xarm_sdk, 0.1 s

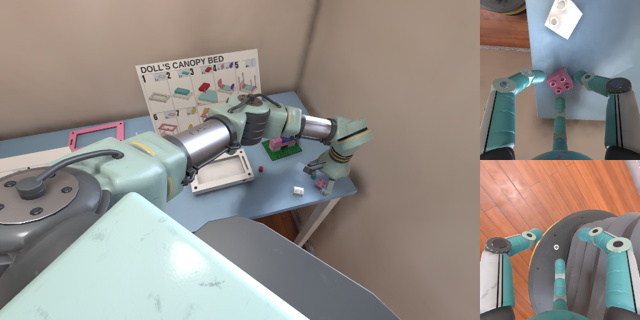R -93 -237 425, -54 12 -83, 23 97 -1, 60, tips 0 -38 147, 33 19 147, -33 19 147. L 555 24 808, 0 1 -100, 13 99 1, 50, tips 0 33 146, 29 -16 146, -28 -16 147. Base. Head 34 54. Camera 85 40 1459, 49 33 -81, 56 -83 0
right.set_servo_cartesian([-93.0, -237.4, 425.4, -179.4, -33.4, 166.7])
right.set_gripper_position(358)
right.move_thumb(0.0, -37.6, 146.8)
right.move_index(33.0, 19.0, 146.8)
right.move_middle(-33.0, 19.0, 146.8)
left.set_servo_cartesian([555.2, 24.1, 808.3, 179.6, -0.1, 172.4])
left.set_gripper_position(297)
left.move_thumb(0.0, 32.6, 146.1)
left.move_index(28.6, -16.4, 146.3)
left.move_middle(-28.5, -16.3, 146.5)
base.move(0.0, 0.0, 0.0)
head.move(34.0, 53.8)

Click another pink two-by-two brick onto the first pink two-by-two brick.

right.set_servo_cartesian([-93.0, -237.5, 425.4, -179.3, -33.3, 166.6])
right.set_gripper_position(360)
right.move_thumb(0.0, -38.1, 146.7)
right.move_index(33.1, 18.6, 146.9)
right.move_middle(-33.1, 18.6, 146.9)
left.set_servo_cartesian([555.0, 23.7, 801.8, 179.6, 0.0, 172.4])
left.set_gripper_position(294)
left.move_thumb(0.0, 32.2, 146.3)
left.move_index(29.0, -16.5, 145.8)
left.move_middle(-28.4, -16.3, 146.4)
base.move(-0.2, 0.1, 0.0)
